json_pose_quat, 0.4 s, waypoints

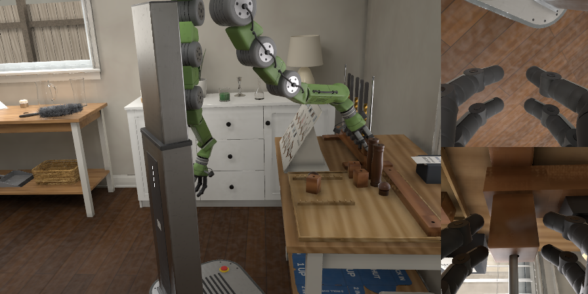R 702 -175 865, 48 -24 -84, 45 89 0, 56, tips 18 -36 146, 18 35 146, -18 35 146, -18 -36 146. L 75 288 606, -36 -2 -93, -88 -33 34, 20, tips 18 18 146, 18 -18 146, -18 -18 146, -18 18 146. Base. Camera -498 -1349 1402, 39 87 -31, 91 -42 -5
{"right": {"position": [0.702, -0.175, 0.865], "rotation": [0.271, 0.223, 0.934, -0.064], "gripper": 0.056, "thumb": [0.018, -0.036, 0.146], "index": [0.018, 0.035, 0.146], "middle": [-0.018, 0.035, 0.146], "ring": [-0.018, -0.036, 0.146]}, "left": {"position": [0.075, 0.288, 0.606], "rotation": [0.112, 0.802, -0.568, -0.143], "gripper": 0.020, "thumb": [0.018, 0.018, 0.146], "index": [0.018, -0.018, 0.146], "middle": [-0.018, -0.018, 0.146], "ring": [-0.018, 0.018, 0.146]}, "base": [0.000, 0.000, 0.000]}

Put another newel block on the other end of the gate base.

{"right": {"position": [0.646, -0.168, 1.008], "rotation": [0.252, 0.219, 0.942, -0.008], "thumb": [0.018, -0.036, 0.147], "index": [0.018, 0.036, 0.146], "middle": [-0.018, 0.036, 0.147], "ring": [-0.018, -0.037, 0.146]}, "left": {"middle": [-0.018, -0.019, 0.147], "ring": [-0.018, 0.019, 0.147]}}
